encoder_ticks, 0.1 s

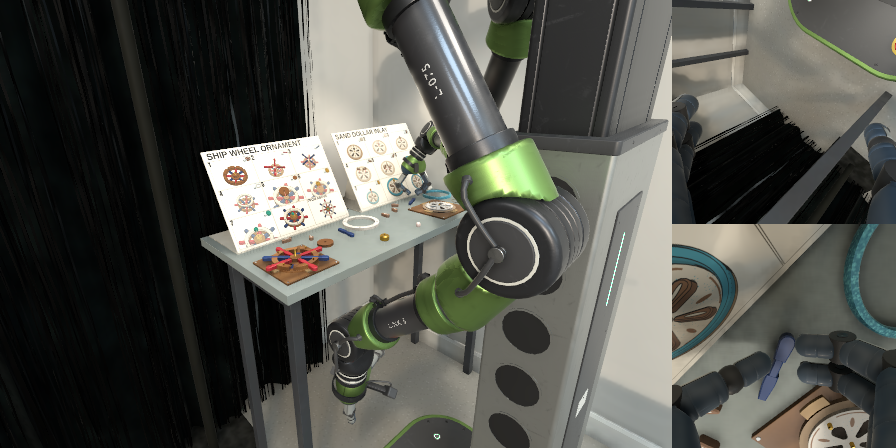R joints 39 27 66 38 -90 89, 560 -531 824, 4 -8 -100, -62 -78 4, 17, tips 0 -18 129, 12 16 131, -12 16 131. L joints 2 -40 91 1 -43 -71, 177 137 618, 34 -60 -72, -17 71 -68, 126, tips 0 75 145, 12 -74 147, -12 -74 147. Torso joints 641. Base. Camera -269 586 1225, 71 -62 -35, -67 -74 -4
2492,2359,2801,2478,1029,3057,17,0,-18,129,12,16,131,-12,16,131,2069,1596,3083,2056,1563,1235,126,0,75,145,12,-74,147,-12,-74,147,641,0,0,2048

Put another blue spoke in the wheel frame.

2503,2408,2719,2498,1005,3048,17,0,-18,129,12,16,131,-12,16,131,2071,1596,3083,2057,1563,1234,126,0,75,145,12,-74,147,-12,-74,147,641,0,0,2048
